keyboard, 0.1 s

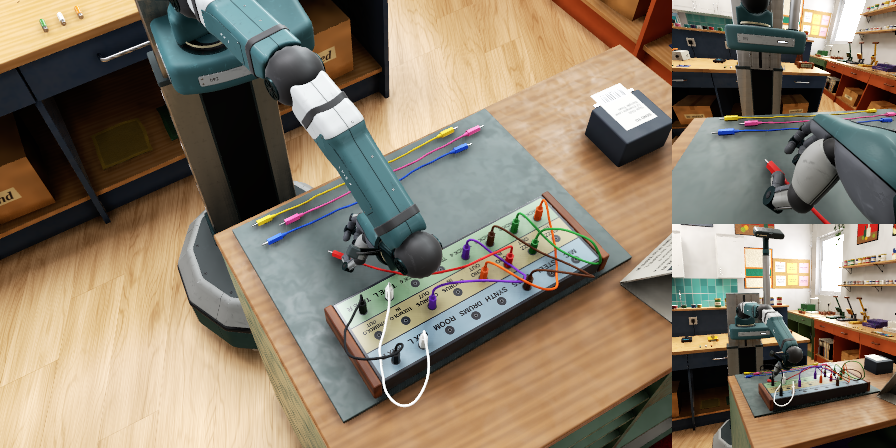R -68 1106 726, -58 81 2, 4 0 100, 18, tips 17 24 107, 17 70 108, 6 43 74. Base. Camera 1147, -6 81 58, 100 7 0

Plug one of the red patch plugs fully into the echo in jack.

> a3 f7
